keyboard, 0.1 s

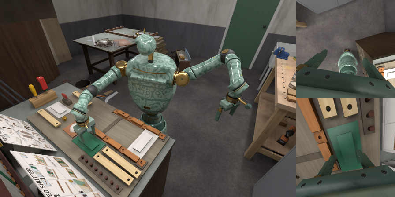R -357 741 580, 0 100 0, -59 0 -81, 68. L 465 609 636, 0 100 0, -91 0 -42, 110. Base. Camera 827, 1 61 80, 100 -1 0

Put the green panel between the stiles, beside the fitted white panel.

R> a5 f3
